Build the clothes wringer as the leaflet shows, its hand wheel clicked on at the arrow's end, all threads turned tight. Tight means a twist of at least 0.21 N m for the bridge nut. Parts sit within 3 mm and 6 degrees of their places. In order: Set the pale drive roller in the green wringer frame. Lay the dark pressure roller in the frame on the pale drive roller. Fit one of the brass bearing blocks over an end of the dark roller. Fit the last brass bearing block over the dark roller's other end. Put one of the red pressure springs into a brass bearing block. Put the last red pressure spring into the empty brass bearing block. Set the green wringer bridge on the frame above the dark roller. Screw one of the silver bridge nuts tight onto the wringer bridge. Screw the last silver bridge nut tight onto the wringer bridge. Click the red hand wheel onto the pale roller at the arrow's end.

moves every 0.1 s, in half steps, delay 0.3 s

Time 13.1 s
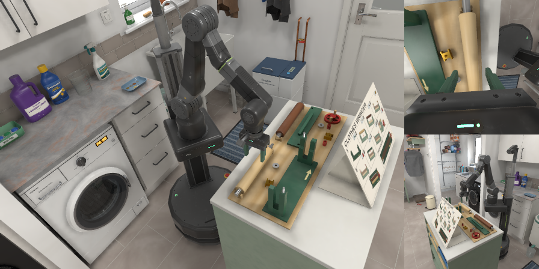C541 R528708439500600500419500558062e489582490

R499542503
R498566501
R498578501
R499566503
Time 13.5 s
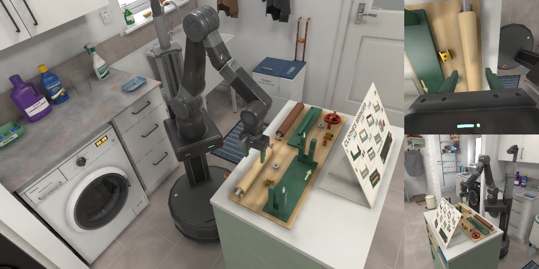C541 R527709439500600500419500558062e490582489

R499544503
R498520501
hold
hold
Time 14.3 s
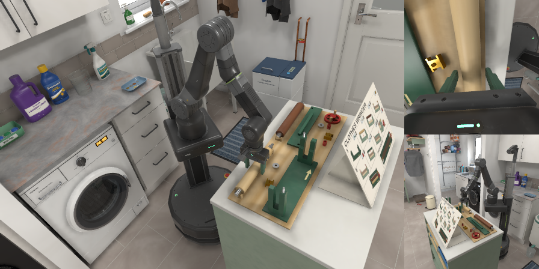C541 R528727440500600500419500558062e501590480

R499500503499500498490
R498500501499500498490
R498500501500500500490
hold
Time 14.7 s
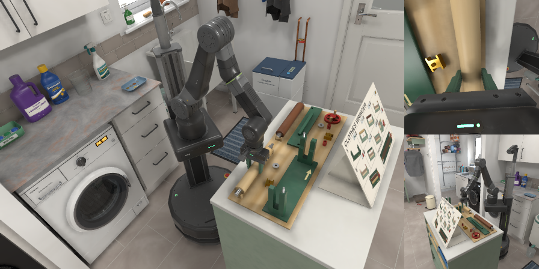C541 R528728440500600500418500558042e502590480

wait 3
R499482503
R499462503
R502436499
R503416497
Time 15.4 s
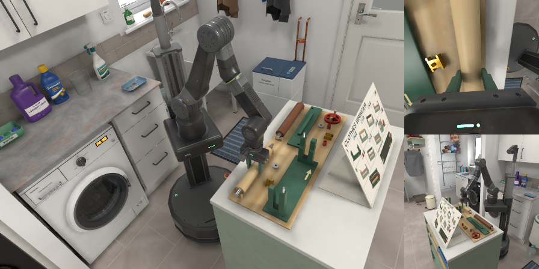C541 R528728440500600500418500558042e501590480

R510406492
R521404487
R535408479
R544416471
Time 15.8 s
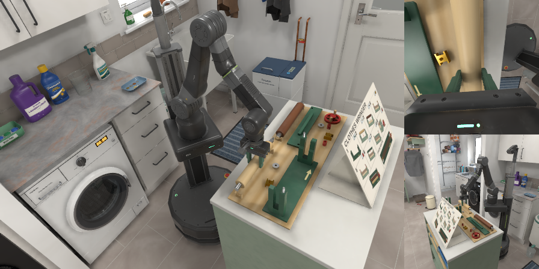C541 R528716439500600500418500558042e494585486

R555428464
R563438459
R570446456
R572456455
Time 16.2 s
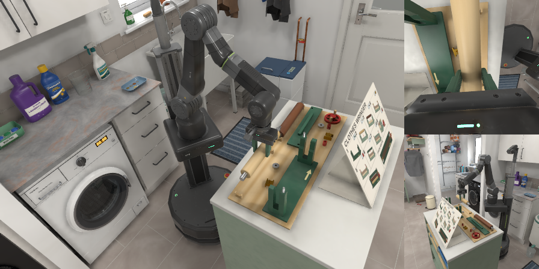C541 R534698436500600500418500558042e488581491

R572470455
R567482457
R544500471
R521512487
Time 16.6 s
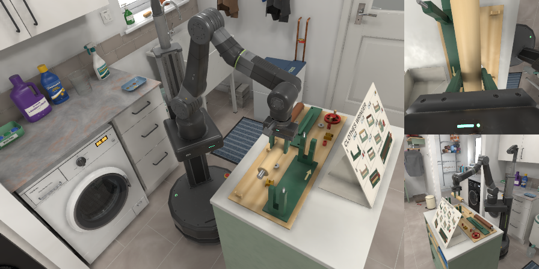C541 R549686426500600500418500558042e495585486

R504508498
R498500501
hold
R496494502500502500500
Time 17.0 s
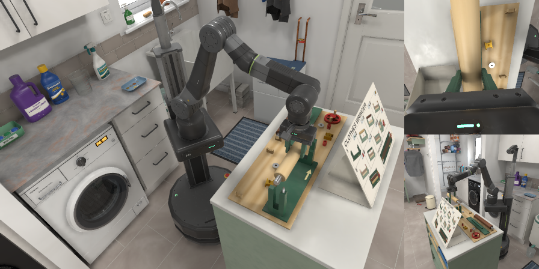C541 R561685418500600500418500558042e503590481

hold
R498494501
R498498501
R498512501
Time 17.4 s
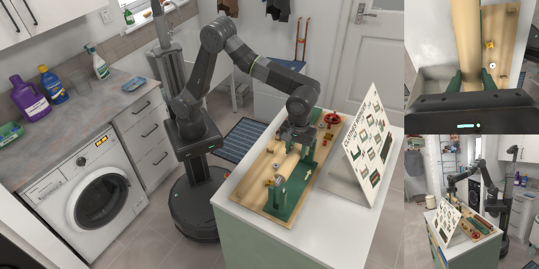C541 R562686418500600500418500558042e503591481

R499526503
R497532503
R496530502
R496524502
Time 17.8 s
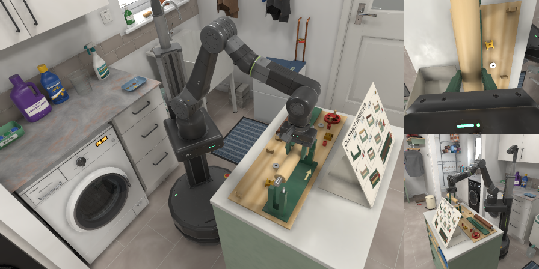C541 R562688418500600500419500558042e504591480

R496522502
R496532502
R498548501
R498560501500500500500
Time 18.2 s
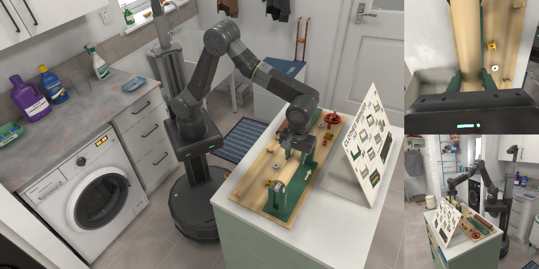C541 R562695418500600500419500558042e506593479

R498562501
R496562502
R496556502
R496542502
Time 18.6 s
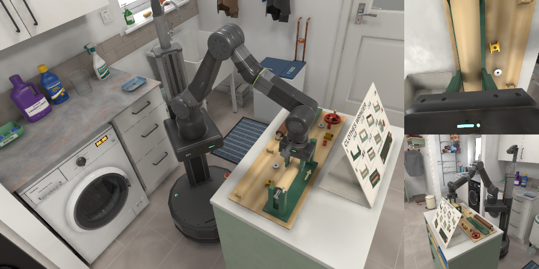C541 R562707418500600500419500558042e510597476

R497524503
R497506503
R498498501
hold
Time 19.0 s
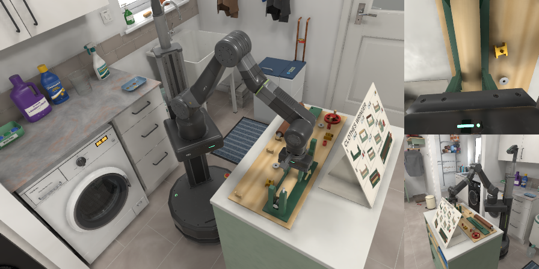C541 R562720418500600500418500558042e515602472

hold
R496498502500500500520
hold
hold
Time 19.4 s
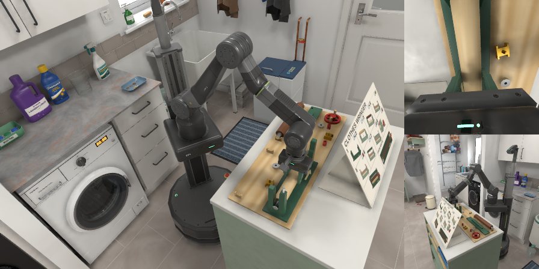C541 R562722418500600500419500558042e516603472

hold
hold
hold
hold
hold
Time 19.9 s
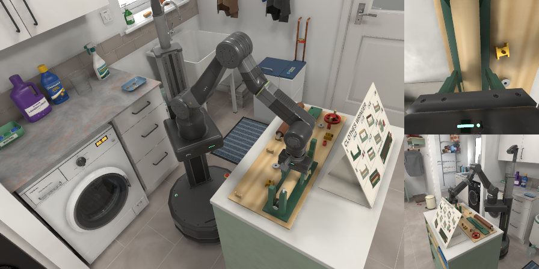C541 R562722418500600500419500558062e516603472

R499478503
R499452503500500500491
R498424505
R499406509
R504398524
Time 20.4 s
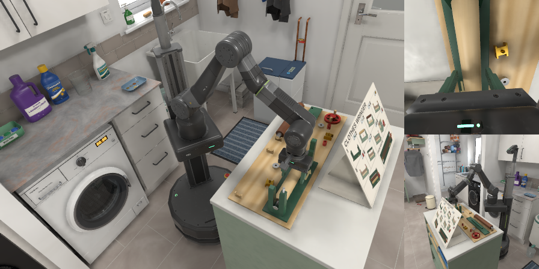C541 R562719418499600500419500558062e515602472

R507402543
R511416563
R513430579
R516448591
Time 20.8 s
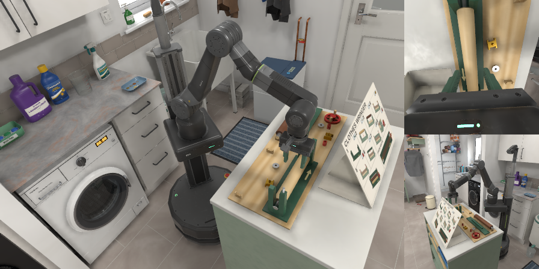C541 R563698422500600500419500558053e508594479

R519466598
R519480605
R517490605
R517498605
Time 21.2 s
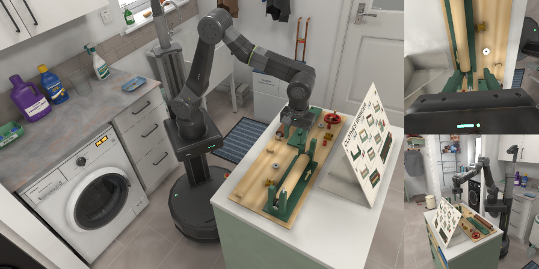C541 R567685440500600499419500558053e502587491

R520502606
R520502606
R520502606
R519506605
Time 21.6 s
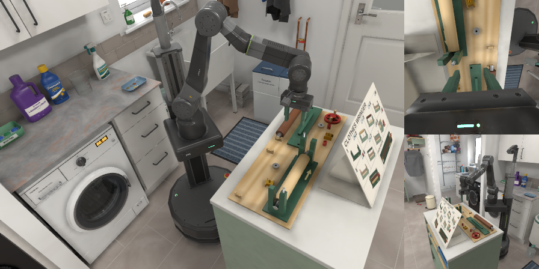C541 R571683460499600499419500558053e499583501

R519512605
R519520603
R520528600
R517542593
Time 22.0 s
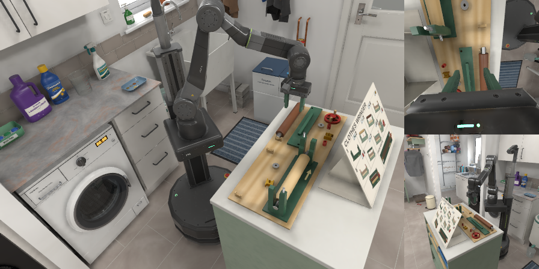C541 R576685487499600499419500558053e498582510

R515558583
R511574565
R508582544
R503568523
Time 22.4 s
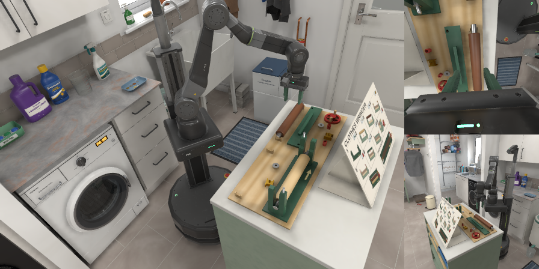C541 R581693508499600499419500558053e502584518

R501544508
R498520501
R497506499
hold
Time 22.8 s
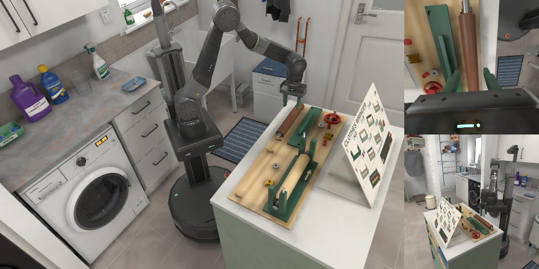C541 R583708517499600499419500558053e512589523

hold
hold
hold
R498500496
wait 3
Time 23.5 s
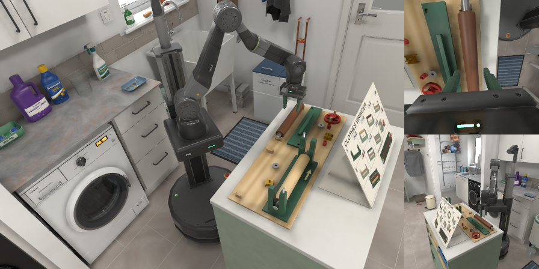C541 R583710517499600500419500558053e513590523

R500516500
R500538500
R500560500499500498500
R499570498
R499558498
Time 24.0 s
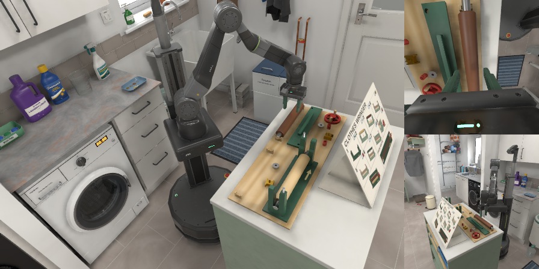C541 R583712517500600500419500558053e515591523

R497540499
R498518501
R498504501
hold
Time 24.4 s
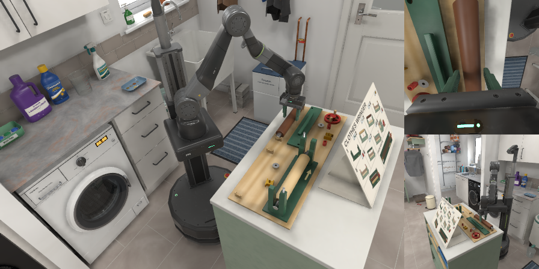C541 R583724517500600499419500558053e523597525

R499498498502500499460
R499500498502500499460
R497500499500500500460
R498500501
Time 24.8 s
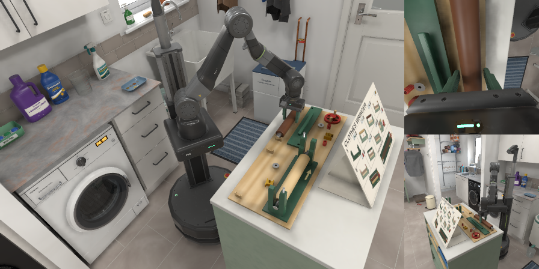C541 R583728517500600499419500558053e524598525

R498500501500500500460
R500500500500500500490
R500500500500500500490
R500500500500500500490
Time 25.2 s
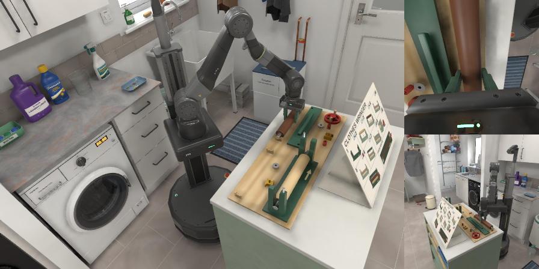C541 R583728517500600500419500558043e524598525

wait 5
R500480500
R499456498
R496426491
R492404482
R489400463
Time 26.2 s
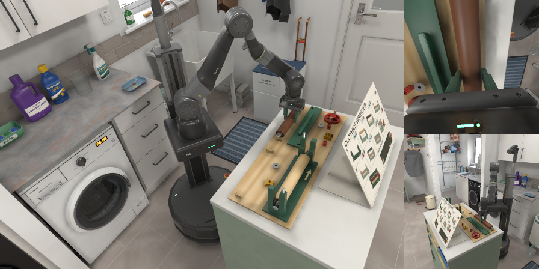C541 R583727517500600500419500558043e524598525

R488408444
R485420426
R481430417
R479442407
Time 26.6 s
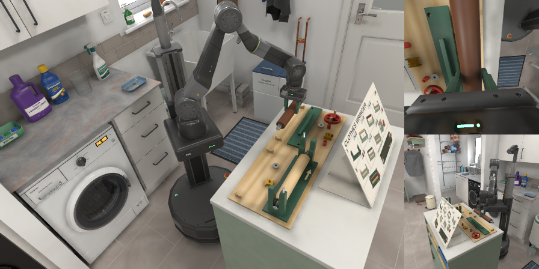C541 R582709513500600500418500558043e512590521

R479452403
R478462399
R477466397
R477468397
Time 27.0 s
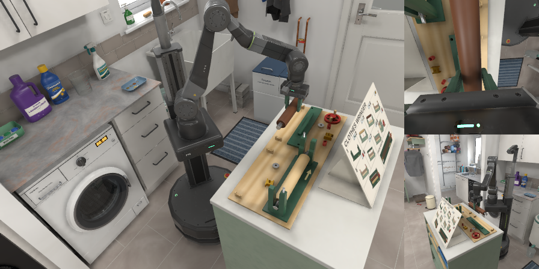C541 R578694495500600500418500558043e503584513

R477470397
R474472396
R476472395
R477472397
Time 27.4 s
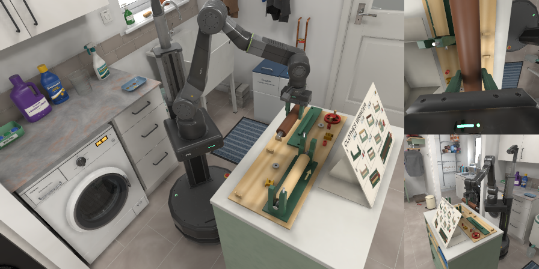C541 R574688475500600500418500558043e500583505

R475474398
R474480396
R474488396
R477502401
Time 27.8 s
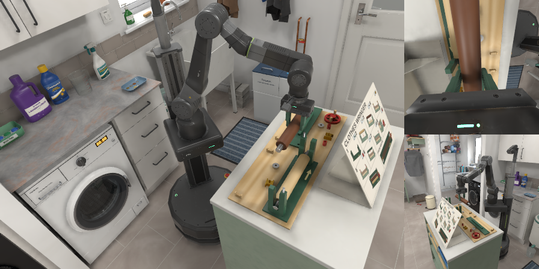C541 R569682449500600500418500558043e499584496

R479516411
R487526443
R492528475
R496516495
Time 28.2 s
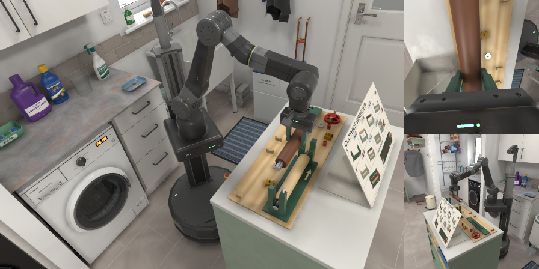C541 R563680426500600501418500558043e501588486

hold
hold
hold
hold
